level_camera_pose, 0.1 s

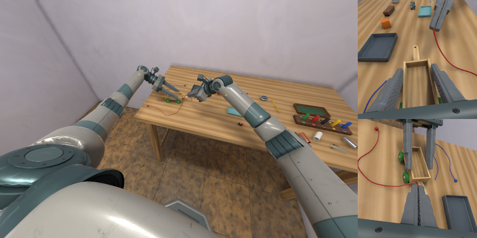R 67 487 630, -50 66 55, 49 -31 82, 1. L -17 534 699, 83 54 -13, -15 -1 -99, 59. Camera 589, 0 75 66, 100 0 0
R517622407450566555549469582001 L496633425583554487485499401059

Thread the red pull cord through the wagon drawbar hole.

R514621415439551561545459579000 L496633425583554487485499401050
